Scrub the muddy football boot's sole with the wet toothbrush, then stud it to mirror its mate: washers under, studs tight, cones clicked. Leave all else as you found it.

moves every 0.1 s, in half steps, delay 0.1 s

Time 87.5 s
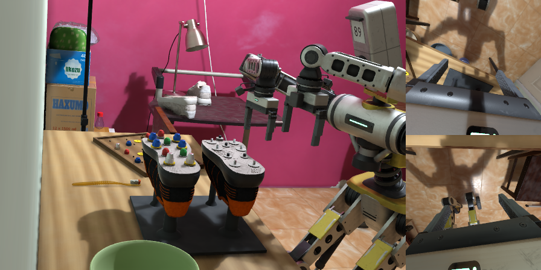C517 R557617649500600500449500586110e554573720 L574594570500600500550500414110e641552545

hold
R500498500 L500498500
R500490500e500490500 L500490500e500490500
R500478500e500478500 L500480500e500478500
R500470500e500468500 L500470500e500468500
R500462500e500462500 L500462500e500462500
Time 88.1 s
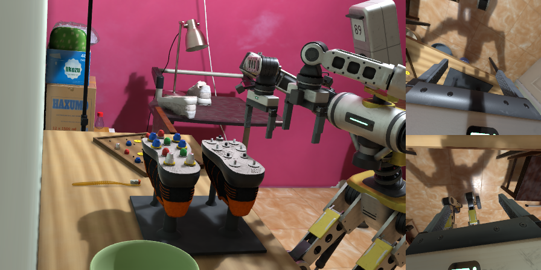C517 R557615649500600500449500586110e554570720 L574592570500600500550500414110e641550545

R500454500e500458500 L500454500e499458502
R500450500e501456498 L500448500e499458502
R500452500e501458498 L500452500e499458502
R500460500e500460500 L500462500e500460500
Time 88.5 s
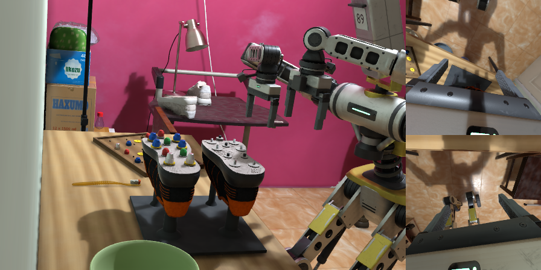C517 R557605649500600500450500586110e554561720 L574582570500600500550500414110e641541545

R500464500e500462500 L500464500e500460500
R500462500e500460500 L500460500e500460500
R500458500e500458500 L500456500e500460500
R500460500e500460500 L500460500e500460500
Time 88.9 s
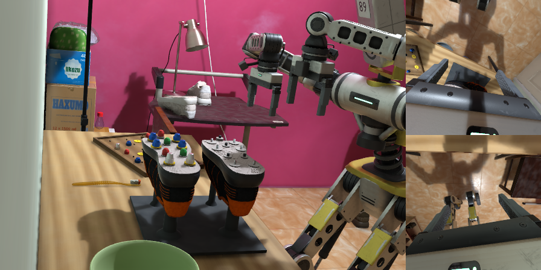C517 R557596649500600500449500586110e554552720 L574573570500600500550500414110e641532545

R500460500e500460500 L500462500e500460500
R500460500e500460500 L500462500e500460500
R500462500e500462500 L500462500e500460500
R500462500e500462500 L500460500e500460500
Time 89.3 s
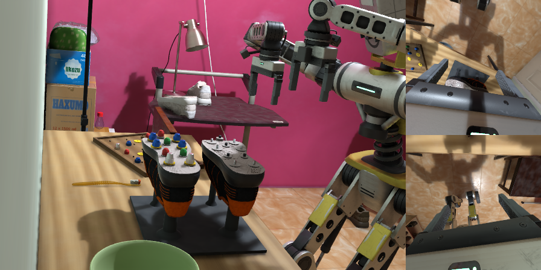C517 R557587649500600500449500586110e554543720 L574564570500600500550500414110e641523545

R500460500e500460500 L500458500e500460500
R500460500e500460500 L500462500e500460500
R500462500e500460500 L500464500e500462500
R500462500e500462500 L500462500e500462500
